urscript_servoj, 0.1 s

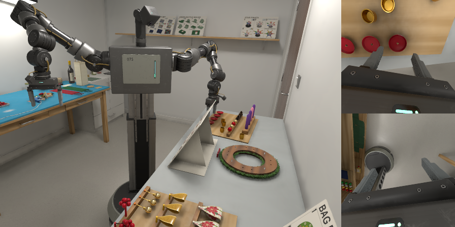R joints -13 129 5 133 -56 20 146, 344 -452 314, 0 0 -100, 0 -100 0, 110. L joints 73 142 -128 135 -43 -20 -75, -39 515 95, 0 0 -100, 60 -80 0, 70. Torso joints 835. Base. Camera 1397 -43 645, -92 16 -35, 16 99 3
servoj([-0.2208, 2.2441, 0.0929, 2.3216, -0.9795, 0.3519, 2.5399]) # right
rq_move(0) # right
servoj([1.2698, 2.4851, -2.2410, 2.3505, -0.7438, -0.3562, -1.3042]) # left
rq_move(93) # left
set_torso([0.835])
set_base([0.000, 0.000, 0.0000])

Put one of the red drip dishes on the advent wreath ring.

servoj([-0.2220, 2.2474, 0.0964, 2.3229, -0.9786, 0.3537, 2.5440]) # right
servoj([1.2952, 2.4333, -2.3248, 2.3004, -0.6733, -0.3783, -1.3290]) # left
